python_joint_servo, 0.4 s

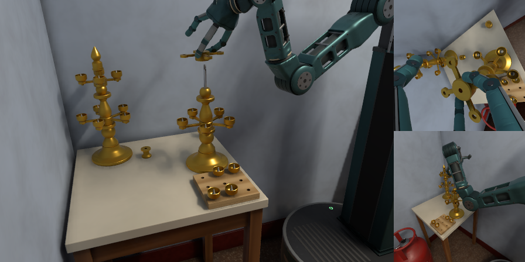R joints -9 52 108 -62 -97 -152, 605 -87 1103, 40 -41 -82, -34 76 -55, 75, tips 0 -78 153, 12 7 155, -39 23 153. Torso joints 565. Base. Camera 894 815 1252, -25 -88 -41, -96 29 -3
arm.servo_j([-0.149, 0.913, 1.889, -1.074, -1.697, -2.658])
arm.gripper.move(0.075)
arm.move_thumb(0.000, -0.078, 0.153)
arm.move_index(0.012, 0.007, 0.155)
arm.move_middle(-0.039, 0.023, 0.153)
torso.move(0.565)
base.move(0.000, 0.000, 0.000)

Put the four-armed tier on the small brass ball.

arm.servo_j([-0.175, 0.877, 1.904, -1.096, -1.695, -2.634])
arm.gripper.move(0.061)
arm.move_index(0.002, 0.001, 0.150)
arm.move_middle(-0.025, 0.014, 0.150)
